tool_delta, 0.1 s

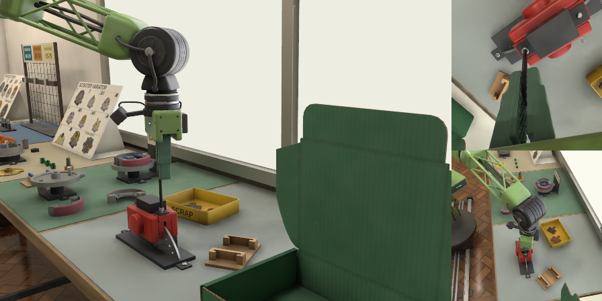R -123 245 861, -2 100 -1, -34 0 94, 4. Base. Camera 395, 0 21 98, 100 2 0

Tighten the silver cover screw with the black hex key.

R501498501499500539496 B500500500
